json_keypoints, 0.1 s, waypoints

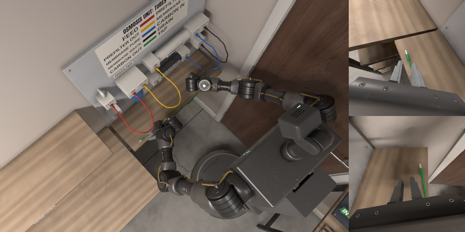R 638 -200 901, 23 -64 -73, -94 -34 0, 18. L 537 289 916, 32 60 -73, 88 -47 0, 23. Base. Camera 195 398 2321, 23 -20 -95, -64 -77 1
{"right": {"points": [609.7, -123.8, 989.4, 655.6, -193.7, 901.3, 619.7, -206.9, 901.3]}, "left": {"points": [498.1, 216.4, 1003.0, 555.7, 278.8, 915.6, 517.5, 299.0, 915.5]}, "base": [0.0, 0.0, 0.000]}

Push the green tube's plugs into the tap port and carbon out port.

{"right": {"points": [616.8, -147.6, 983.4, 658.3, -220.2, 895.3, 621.7, -231.1, 895.3]}, "left": {"points": [513.6, 215.9, 999.0, 566.1, 282.7, 911.6, 526.5, 299.8, 911.5]}}
